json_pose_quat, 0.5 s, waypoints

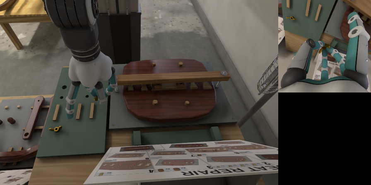R 653 -24 1040, 0 0 -100, 51 86 0, 12, tips 0 -14 146, 90 -29 145, 8 11 146, -8 12 146, -90 -29 145. Base. Camera 958 70 1435, -61 4 -79, 6 100 1
{"arm": {"position": [0.653, -0.024, 1.040], "rotation": [0.001, 0.263, 0.965, 0.000], "gripper": 0.012, "thumb": [0.000, -0.014, 0.146], "index": [0.090, -0.029, 0.145], "middle": [0.008, 0.011, 0.146], "ring": [-0.008, 0.012, 0.146], "little": [-0.090, -0.029, 0.145]}, "base": [0.000, 0.000, 0.000]}

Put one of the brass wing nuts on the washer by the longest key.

{"arm": {"position": [0.620, 0.080, 1.041], "rotation": [-0.001, -0.102, 0.995, 0.003], "gripper": 0.000, "thumb": [0.000, -0.004, 0.140], "index": [0.090, -0.030, 0.145], "middle": [0.004, 0.004, 0.142], "ring": [-0.004, 0.003, 0.141]}}
